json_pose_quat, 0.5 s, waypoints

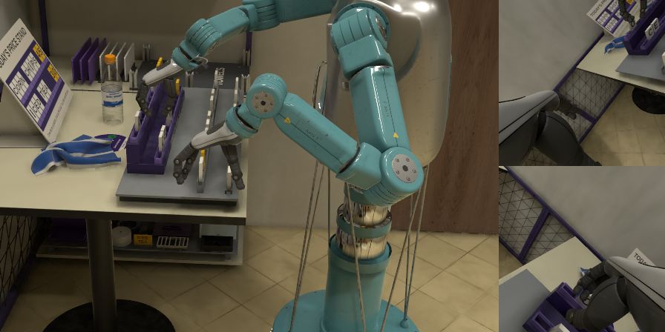R 543 111 949, 5 3 -100, 96 26 5, 24, tips 15 28 124, 24 66 125, 7 67 126. L 304 464 974, 0 0 -100, -100 0 0, 96, tips 15 12 123, 21 -106 124, 4 -106 125. Base. Camera 1 1589 1599, 18 -87 -45, -97 -22 4
{"right": {"position": [0.543, 0.111, 0.949], "rotation": [0.008, 0.608, 0.794, 0.027], "gripper": 0.024, "thumb": [0.015, 0.028, 0.124], "index": [0.024, 0.066, 0.125], "middle": [0.007, 0.067, 0.126]}, "left": {"position": [0.304, 0.464, 0.974], "rotation": [0.000, 0.707, -0.707, 0.000], "gripper": 0.096, "thumb": [0.015, 0.012, 0.123], "index": [0.021, -0.106, 0.124], "middle": [0.004, -0.106, 0.125]}, "base": [0.000, 0.000, 0.000]}

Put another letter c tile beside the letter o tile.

{"right": {"position": [0.409, 0.171, 0.882], "rotation": [0.017, 0.628, 0.777, 0.020], "thumb": [0.015, 0.027, 0.124], "middle": [0.006, 0.065, 0.125]}, "left": {"position": [0.305, 0.464, 0.974]}}
